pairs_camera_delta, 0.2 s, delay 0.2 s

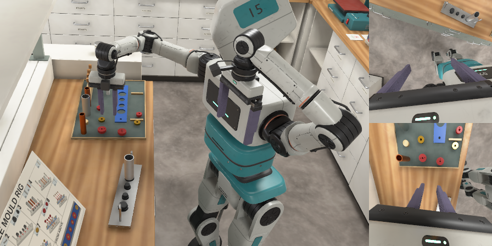R -300 -47 1670, -7 80 59, 100 8 1, 39. L 141 8 1201, -7 80 60, -47 -56 69, 128. Base. Camera 1169, 7 -80 -60

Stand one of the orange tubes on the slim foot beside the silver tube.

R: position x=-79 y=-22 z=+54 rotation rx=+0.3 ry=-0.1 rz=+0.2 | L: position x=+0 y=+0 z=+0 rotation rx=+0.0 ry=+0.0 rz=+0.0 | base forward=+0 left=+0 turn_left=+0.0
